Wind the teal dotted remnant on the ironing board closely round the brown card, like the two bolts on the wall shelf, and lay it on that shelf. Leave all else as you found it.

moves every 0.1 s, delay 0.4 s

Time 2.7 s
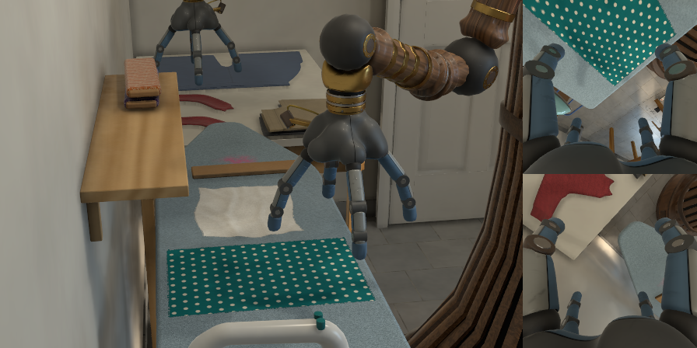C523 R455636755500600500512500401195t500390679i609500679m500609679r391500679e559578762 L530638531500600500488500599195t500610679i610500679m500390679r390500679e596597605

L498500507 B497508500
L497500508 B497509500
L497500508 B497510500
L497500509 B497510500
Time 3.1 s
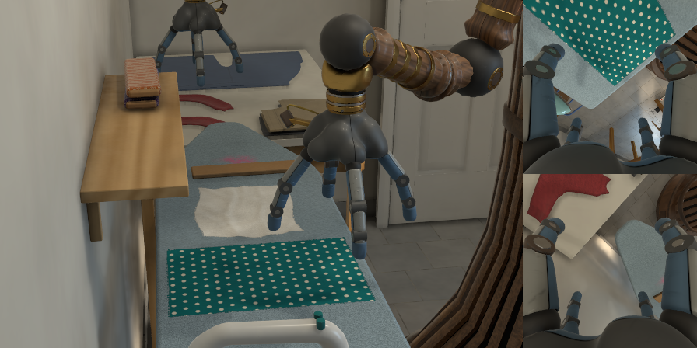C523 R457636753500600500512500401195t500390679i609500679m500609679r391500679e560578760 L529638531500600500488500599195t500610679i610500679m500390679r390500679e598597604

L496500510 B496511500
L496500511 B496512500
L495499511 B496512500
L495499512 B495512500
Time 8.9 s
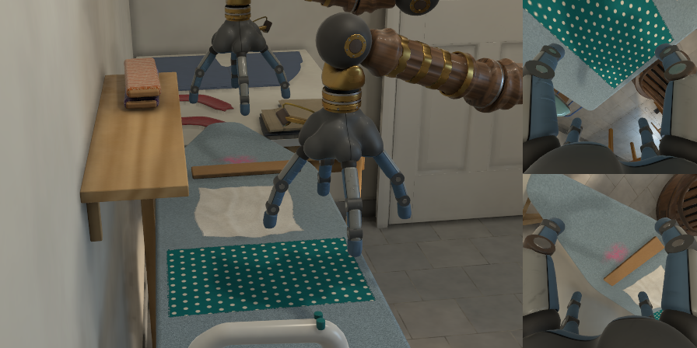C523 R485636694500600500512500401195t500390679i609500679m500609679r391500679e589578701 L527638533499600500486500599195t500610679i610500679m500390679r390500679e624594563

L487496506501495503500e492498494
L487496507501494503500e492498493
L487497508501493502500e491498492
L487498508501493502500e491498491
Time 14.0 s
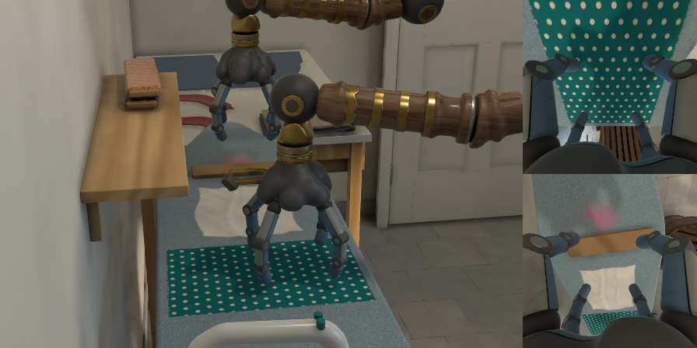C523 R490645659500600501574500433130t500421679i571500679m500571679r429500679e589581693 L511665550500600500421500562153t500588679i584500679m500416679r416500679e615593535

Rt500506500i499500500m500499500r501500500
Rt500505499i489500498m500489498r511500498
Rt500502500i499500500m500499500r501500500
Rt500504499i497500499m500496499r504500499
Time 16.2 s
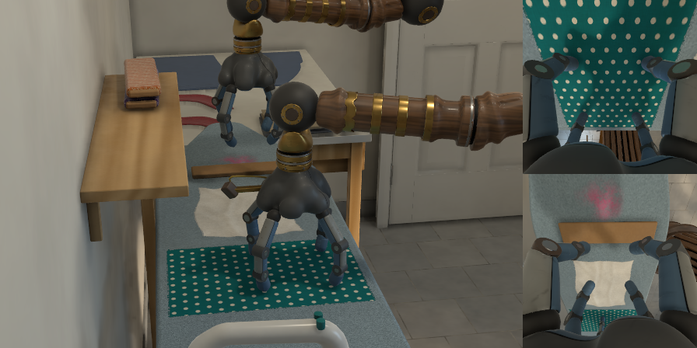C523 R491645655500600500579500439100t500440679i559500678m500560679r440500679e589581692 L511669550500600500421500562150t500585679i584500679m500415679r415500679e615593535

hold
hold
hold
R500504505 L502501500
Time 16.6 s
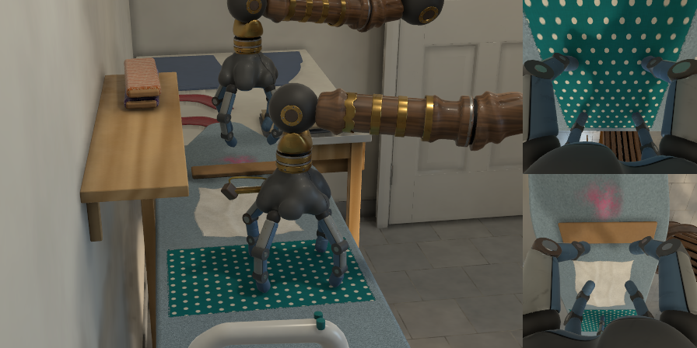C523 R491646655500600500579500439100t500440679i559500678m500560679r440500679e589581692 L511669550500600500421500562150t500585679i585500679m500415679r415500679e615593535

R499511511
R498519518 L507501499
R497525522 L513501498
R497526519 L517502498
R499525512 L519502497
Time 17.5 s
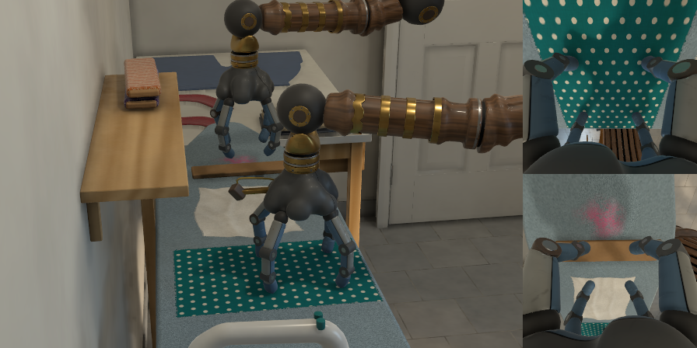C523 R489658665501600500579499439100t500440679i559500678m500560679r440500679e589581693 L516669549500600500421500562149t500585679i585500679m501416679r416501679e621596536

L519502498r499498500
L517501498m498497500
R501498499 L512500498m498497500
L506498498
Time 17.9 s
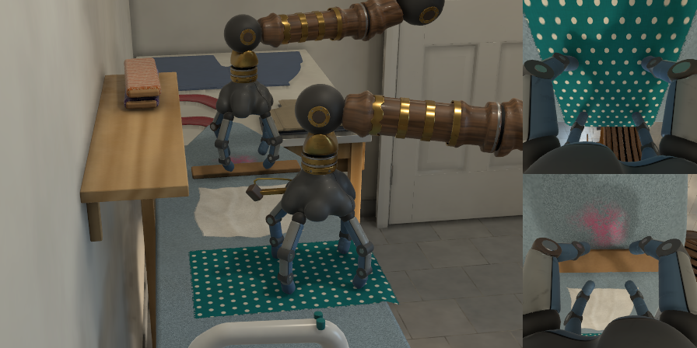C523 R489664666501600500579500439100t500440679i559500678m500560679r440500679e589582692 L523669548500600500421500562149t500585679i585500679m501417679r416501679e628598536

L503493499
L501486499m501500500r500501500
L501482500m501501500
L501483500
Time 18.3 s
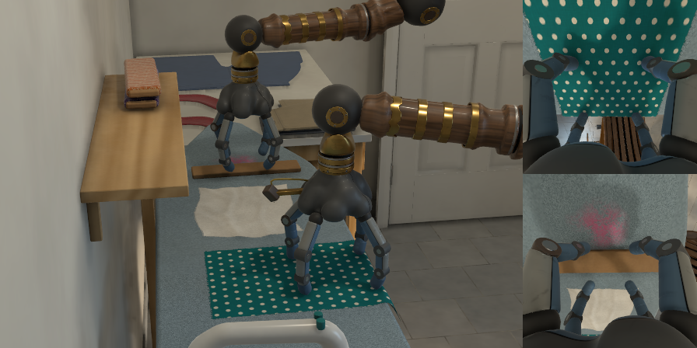C523 R489664666500600500579500439100t500440679i559500678m500560679r440500679e589582692 L528669548500600500421500562151t500585679i585500679m499415679r415499679e633599537

L501489500
Lm501501500
hold
L501500499
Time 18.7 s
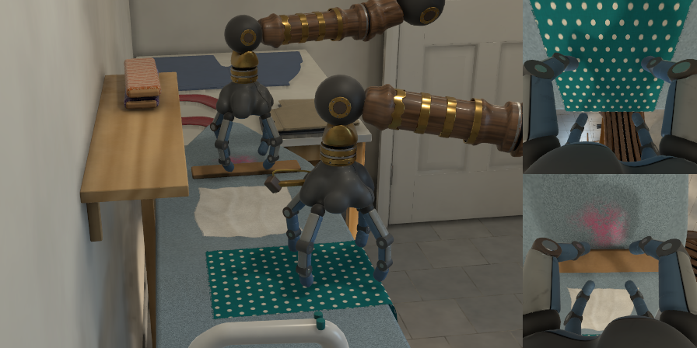C523 R489664665500600500579500439100t500440679i559500678m500560679r440500679e589582692 L529664548500600500421500562152t500585679i585500679m499414679r415500679e633599537

R501500499 L501498499
R501504500 L502492497500500501500
R501509500500499501500 L504485495500500503500
R501511500 L509486486499500508500
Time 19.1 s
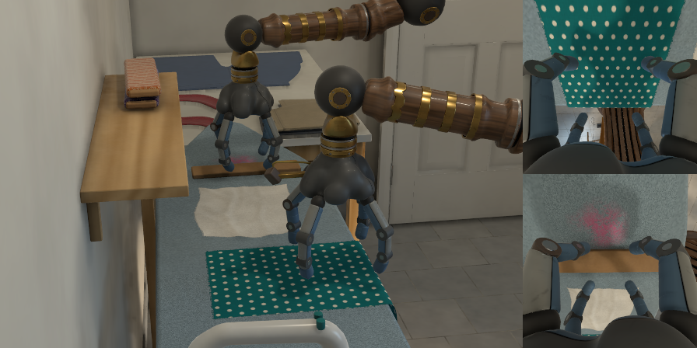C523 R489664665500600500579500439100t500440679i559500678m500560679r440500679e589582692 L529662548500600500421500562151t500585679i585500679m500415679r415500679e633599537

R502509499t500502500i498500500m500498500r502500500 L514490477498500513500
R502504499t500508500i492500500m500492500r508500500 L518494471498500516500
Rt500512500i489500500m500488500r512500500 L518496469498500517500
Rt500512500i489500500m500488500r512500500 L518497470497500518500
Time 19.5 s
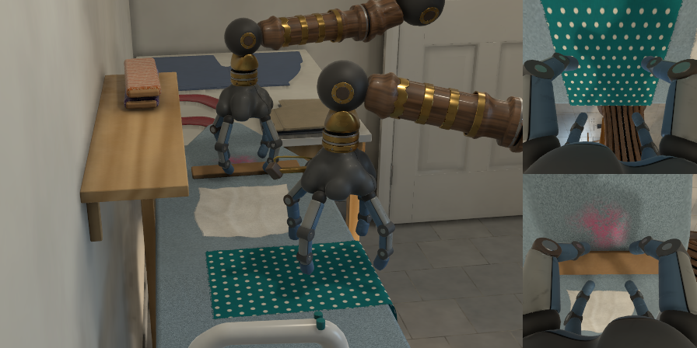C523 R489667666500600500580500439100t500440679i559500678m500560679r440500679e589582691 L529658546496600500421497562151t500585679i585500679m500415679r415500679e638600537

Rt500501500i498500500m500498500r502500500 L517498470497499518500
Rt500505498i491500498m500491497r509499497 L517498470497499517500
Rt500511496i483501495m501483494r517499494 L517497470497500517500
Rt500515495i479501493m501479493r522499493 L517497470498500518500
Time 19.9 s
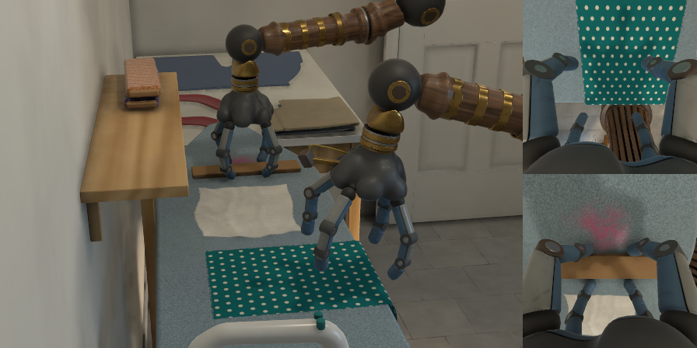C523 R489669666500600500580500439083t500449679i552500678m500552679r448500679e589582691 L535655534472596497424480562151t500585679i585500679m500415679r415500679e661603541

Rm502482494r519498493 L517498470498500518500
Ri484505494m504484495r517495494 L517498470497500518500
Rm505485495r517493495 L517498471497500518500
Ri484506495 L516498473498500517500
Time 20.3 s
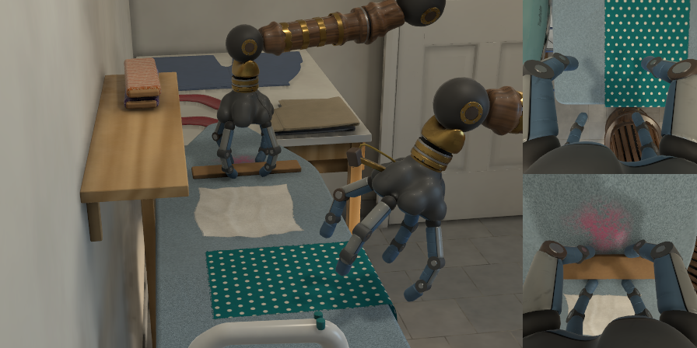C523 R489669666500600500580500439077t500451678i549499678m499548678r451501678e589582691 L541654522452587494430465563151t500585679i585500679m500415679r415500679e677601546

Ri484507495m506485495r517492495 L515498474498499515500
L512499479498499512500
Rr517491494 L508499485499500509500
L504499492499500505500
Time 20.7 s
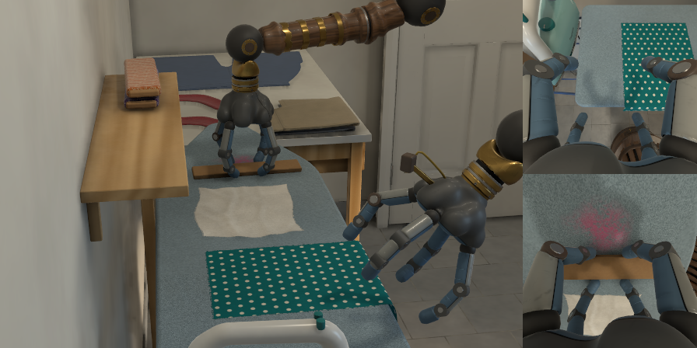C523 R489669666500600500580500439074t500453678i546497677m497546677r453503677e589582691 L548652508428569492443449564151t500585679i585500679m500415679r415500679e697596550

Ri484508494m507485495r517489494
L501500500
hold
Ri484509495m508485495r517488494
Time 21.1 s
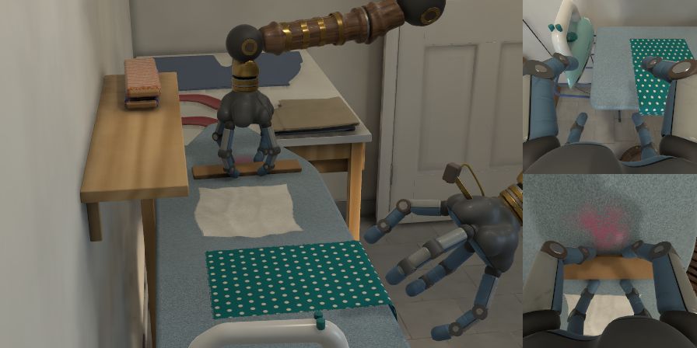C523 R489669666499600500580500440074t500452678i546497677m497546677r453503678e589582691 L551651499418556490452441565151t500585679i585500679m500415679r415500679e703593548

hold
R501496499
R501490498500501500500i484510494m509485495r517487494
R504482493500504500500
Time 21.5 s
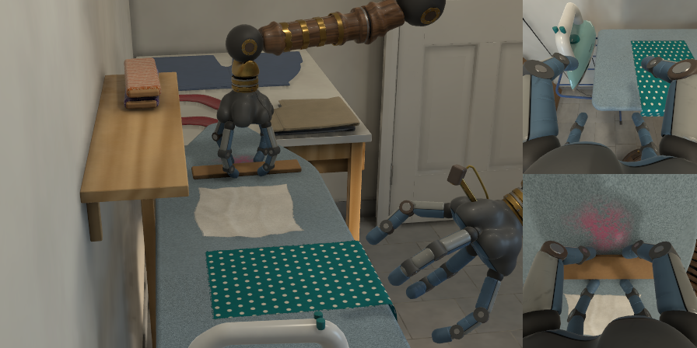C523 R489669666499600500580500440074t500452678i546497677m497546677r453503678e589582691 L551651499418556490452442566151t500585679i585500679m500415679r415500679e703593548

R508476485500509500500i484511494m510485495r517486493
R511475475500514499500
R514478467500517499500
R516484460500517500500m511485495
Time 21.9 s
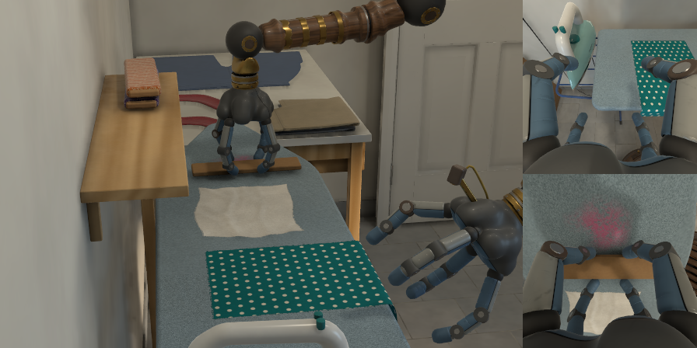C523 R489665664499600500578500437074t500452678i546498677m497546677r453502678e590582691 L551651499418556490452442566151t500585679i585500679m500415679r415500679e703593548

R518492456500517500500
R519497454500518499500
R519499453500518499500i484512494m512485495
R519499453500518500500
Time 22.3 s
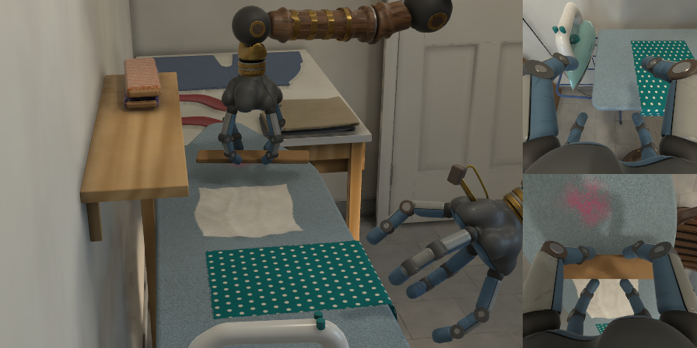C523 R494656651499600500561500421074t500452678i546498677m497546677r453502678e593586686 L551651499418556490452442566151t500585679i585500679m500415679r415500679e703593548

R519499454500518500500e502504482
R519499454500517500500i484512494m513485495
R519499454500517500500
R520500454499518500500
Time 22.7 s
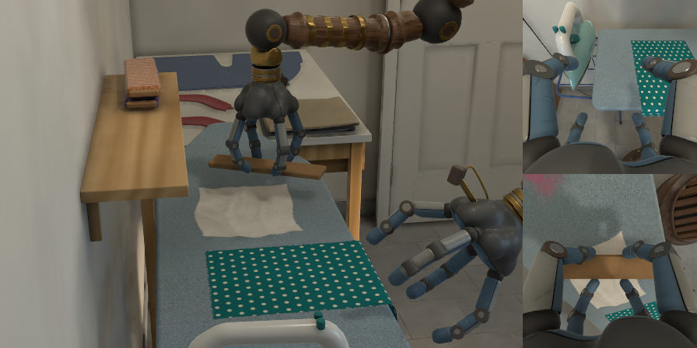C523 R502656630500600500537500407074t500452678i546498677m497546677r453502678e596590676 L551651499418556490452442565151t500585679i585500679m500415679r415500679e703593548

R520500454499518500500i484513494m514484495
R519499454500518500500
R519498454500517500500
R519499454499517500500
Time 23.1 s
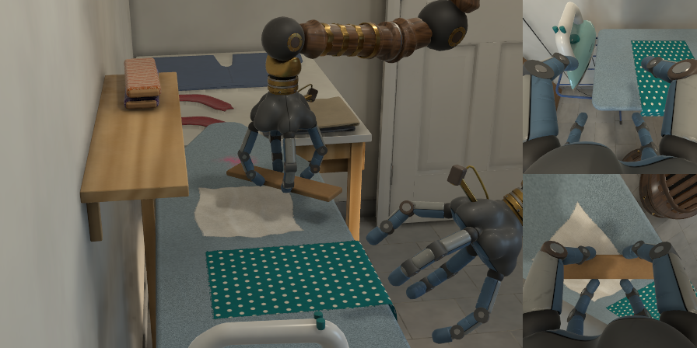C523 R510656609500600500510500400074t500452678i546498677m497546677r453502678e597591667 L551651499418556490452442565151t500585679i585500679m500415679r415500679e703593548

R519499455499518500500
R519499455499518500500
R518499454499518500500
R519502455499517500500
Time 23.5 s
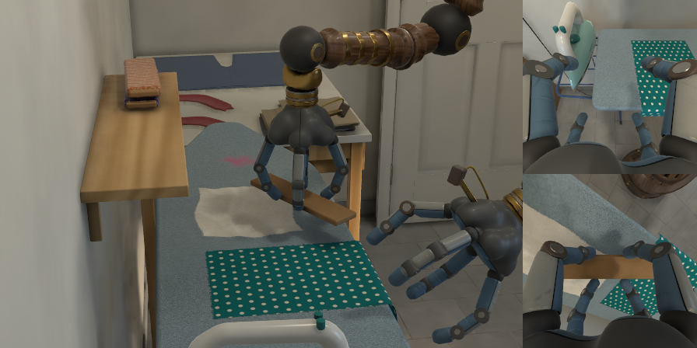C523 R517655591500600501486501401074t500452678i546498677m498546678r453502678e596591660 L551651499418556490452442565151t500585679i585500679m500415679r415500679e703593548

R519504457499515500500e492493478
R517508460499513501500e492493479
R515512464499511501500
R513513470499509500500
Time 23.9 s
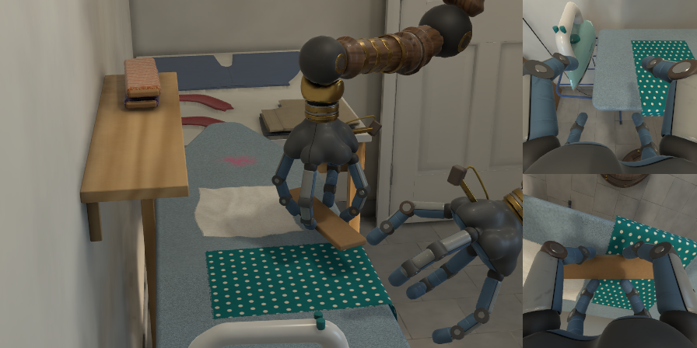C523 R526656568500600501456501410074t500452678i546498677m498546678r453502678e593589647 L551651499418556490452442565151t500585679i585500679m500415679r415500679e703593548

R510510479499506500500
R506506488499503500500
hold
hold
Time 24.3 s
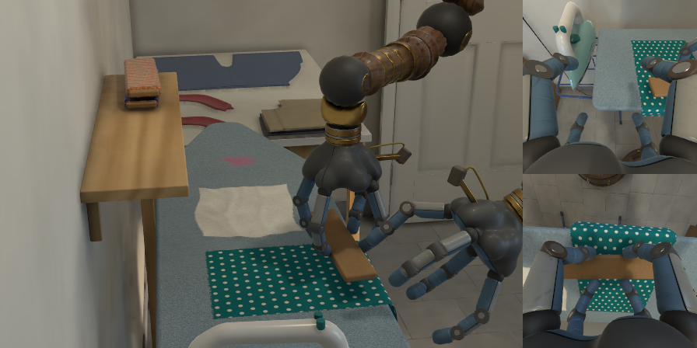C523 R532661551500600501441501419074t500452678i546498677m498546678r453502678e590586637 L551651499418556490452441565151t500585679i585500679m500415679r415500679e703593548

R501500502
hold
R500502501t499518493i476514489m515476489r525485489
R499506501t499519492i474514488m515474488r527485488
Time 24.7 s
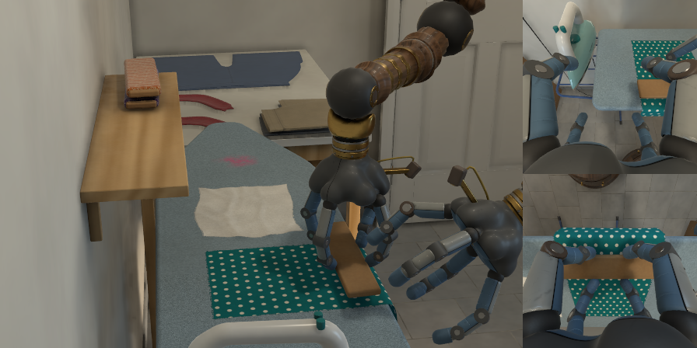C523 R534663548500600500439500421074t500452678i546498677m498546678r453502678e590586635 L551651499418556490452441565151t500585679i585500679m500415679r415500679e703593548

R499509502t499519492m516474488 L501499501
R499509502t499520492i473515488m516473488r528484487
R500508501
R501507501t499520493r528483488
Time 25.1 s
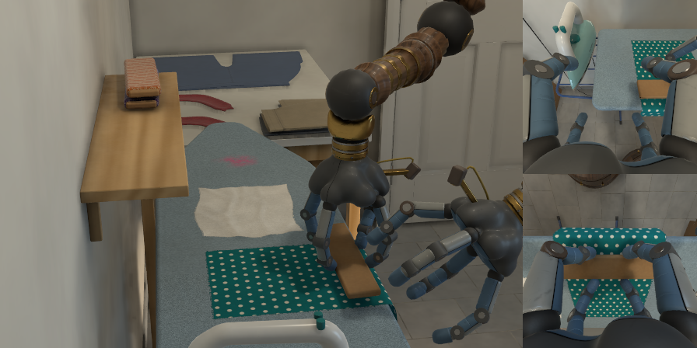C523 R533664548500600500439500421073t500453677i546498677m497546677r454502677e590585635 L551651499418556490452441565151t500585679i585500679m500415679r415500679e703593548

R501505501t500510497i486504495m505485495r515494495
Rt500500499i499500500m500499500r501500500
Rt500499500i501500500m500501500r499500500
Rt500499500i502501500m501502500r499499500
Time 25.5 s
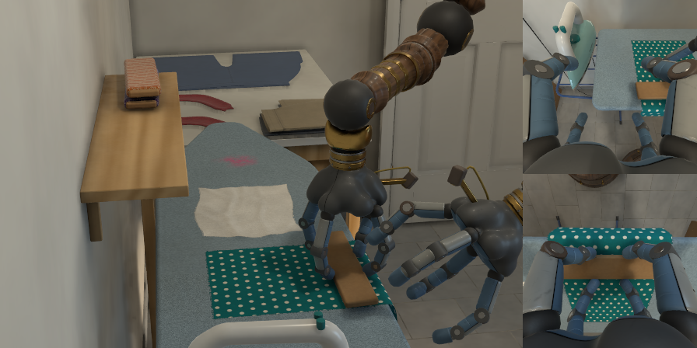C523 R533669548500600500439500421073t500453677i546498677m497546677r454502677e590585634 L551651499418556490452441565151t500585679i585500679m500415679r415500679e703593548

Rt500499500i502502500m501502500r498499500
Rt500498500i503502500m501503500r498499500
Rt500496500i504502500m501504500r496498500
Rt500496500m501504500
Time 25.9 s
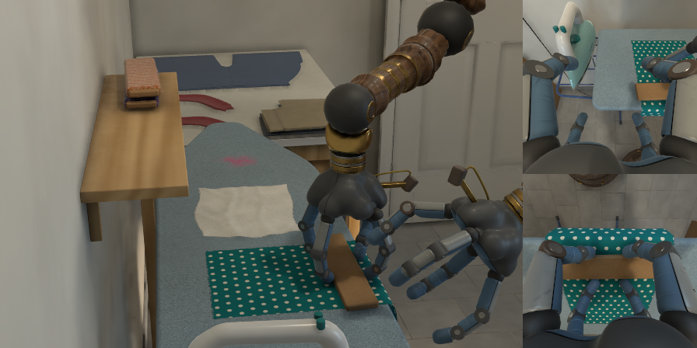C523 R533669548500600500439500421077t500451678i547497677m496547678r452504678e590585634 L551651499418556490452441565151t500585679i585500679m500415679r415500679e703593548

Rt500498500i502500500m501502500
Ri503500500m501503500r498499500
Rt500499501i503501501m502503501r497499501
Rt500498501i503501501
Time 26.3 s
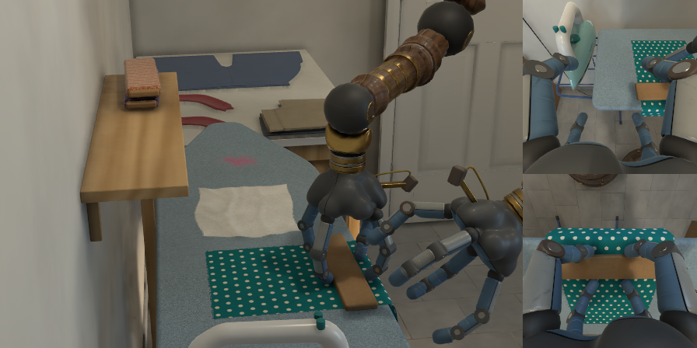C523 R533669548500600500439500421083t500448678i551499677m497551678r449502678e590585634 L551651499418556490452441565151t500585679i585500679m500415679r415500679e703593548

Ri502501501r498499501
Rm501501500
hold
hold
hold
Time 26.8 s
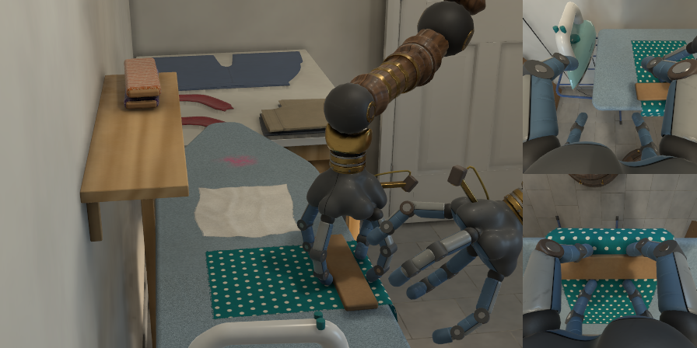C523 R533669548500600500439500421090t500445679i555500678m500555679r445500679e590585634 L551651499418556490452441565151t500585679i585500679m500415679r415500679e703593548

R500499503
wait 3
R501491501t500495500i505500500m500505500r495500500
R501484501
R501488501 Le501500494
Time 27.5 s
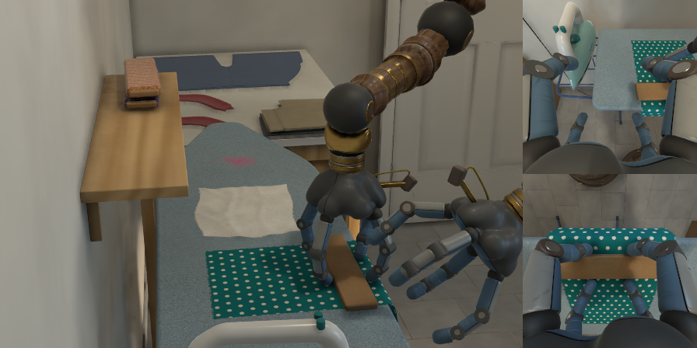C523 R533669549500600500439500421091t500445679i555500678m500555679r445500679e590585635 L551651499418556490452441565151t500585679i585500679m500415679r415500679e703593548

Rt500499500 Le504499487
R501498501 Le505499484
Le505499484
L501499501e504499484
